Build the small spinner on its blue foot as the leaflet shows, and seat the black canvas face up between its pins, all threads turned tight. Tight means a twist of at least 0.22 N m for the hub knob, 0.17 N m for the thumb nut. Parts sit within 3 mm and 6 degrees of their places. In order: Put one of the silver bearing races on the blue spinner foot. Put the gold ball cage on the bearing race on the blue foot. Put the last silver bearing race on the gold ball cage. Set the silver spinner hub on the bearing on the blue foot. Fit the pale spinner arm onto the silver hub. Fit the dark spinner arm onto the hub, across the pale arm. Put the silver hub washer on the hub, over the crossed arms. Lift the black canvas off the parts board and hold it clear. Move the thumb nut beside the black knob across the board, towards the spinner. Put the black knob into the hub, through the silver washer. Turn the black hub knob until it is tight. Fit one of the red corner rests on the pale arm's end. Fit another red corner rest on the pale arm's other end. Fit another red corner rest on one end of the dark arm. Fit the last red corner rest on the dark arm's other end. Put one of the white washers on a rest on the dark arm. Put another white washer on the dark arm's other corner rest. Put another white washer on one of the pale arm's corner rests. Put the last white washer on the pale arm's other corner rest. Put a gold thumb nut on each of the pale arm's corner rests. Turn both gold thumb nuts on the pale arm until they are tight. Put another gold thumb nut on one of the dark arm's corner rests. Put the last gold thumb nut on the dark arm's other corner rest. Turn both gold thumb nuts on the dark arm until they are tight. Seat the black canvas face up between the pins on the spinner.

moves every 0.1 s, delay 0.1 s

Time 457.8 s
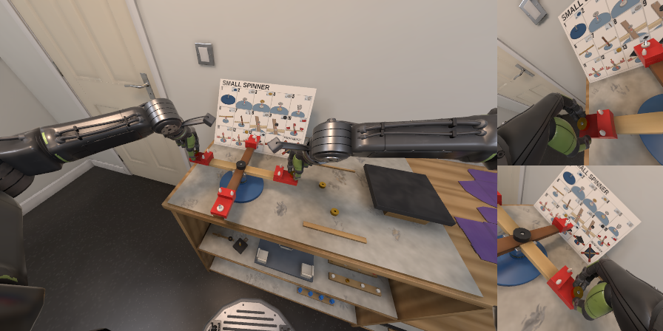C544 R535595340499600500511500599014t511532623i525560625m506563625r490541562l479539556e605530287 L449594365501600501515501401032t515477625i524429626m506430625r490460566l479461560e391548294 E503544

R501499499500529499500t509521493i497489496r500500497l500500498
R501500499499529500500 Li499500500
R501499499499528500500t510521493r500501497l500500498e475495513 Li499500499
R501499499500521500500
R501499499500514500500
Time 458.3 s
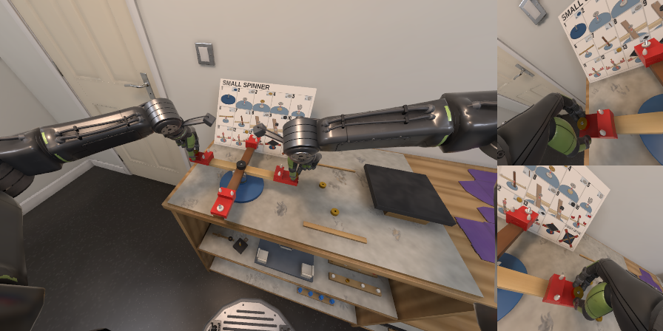C544 R535595340499600500559500581014t510532623i525559625m505562625r491541558l479540553e592526294 L449594365501600501515501401032t515477625i524429625m506430625r490460566l479461560e391548294 E503544

R502499499500510500500t512522492r499501499l500501499 Li500501500
R502499499500510500500
R501499499500499500500t514522492i497489496r499501499 Li500502500
hold
Rt515522492r500501499l500501499 Li499502500
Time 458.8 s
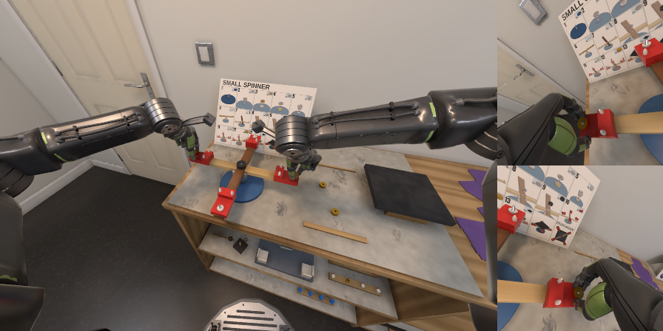C544 R535595340499600500566500575014t509532623i525559625m505562625r490542557l478541552e588526296 L449594365501600501515501401032t515477625i524429625m506430625r490460566l479461560e391548294 E503544

hold
hold
Rt513519493i497490496m500490495 L502499502i500503500
Rt505508498i499496498m500496498 L503499504
Rt500499500i500501500m500501500
Rt500498500i500503500m500503500 Li500499500
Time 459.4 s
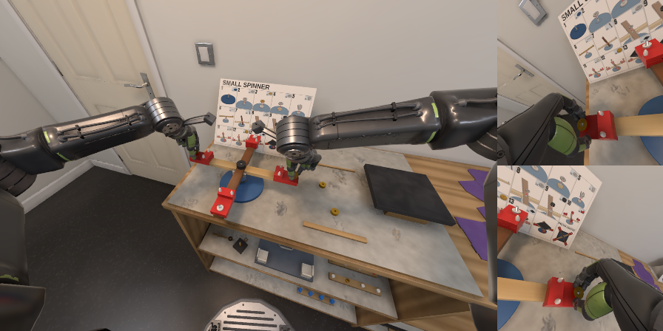C544 R535595340499600500565500576015t511531623i525559625m505562625r490543556l478542551e589526296 L450594367501600501515501401031t515477625i523431625m506430625r490460566l479461560e392548295 E503544

Rt500496500i500505500m500505500
Rt503493500i500510500m500508500r500498504l500499503
Rt504493500i499509500m501505500r500499504 Li500499500
Rt504497500i499505500r500498507l501498506
Rt502500501l500500503
